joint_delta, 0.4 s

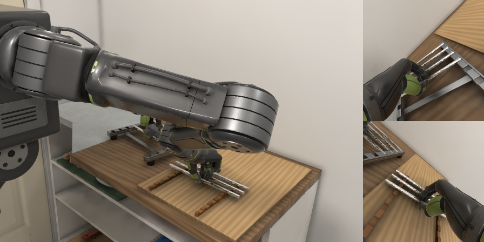R joints 73 64 -113 123 6 -56 97, 441 -254 28, 17 0 -99, 99 -1 17, 4, tips 15 37 123, 23 57 125, 6 57 125, -10 40 62, -21 40 56. L joints 71 26 -97 95 28 -62 79, 537 37 35, 9 -1 -100, -98 17 -9, 4, tips 16 -39 123, 23 -58 125, 6 -58 124, -10 -40 60, -21 -40 54. Torso joints 459. Base. Camera -238 -731 524, 72 59 -37, 65 -76 4

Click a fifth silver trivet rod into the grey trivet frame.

R527518512531540486469496t502518493i498489497m500491496r500500496l500501497 L506504504511507491497496t501490496i499507497m500506497r500499497l500499497 B500500500
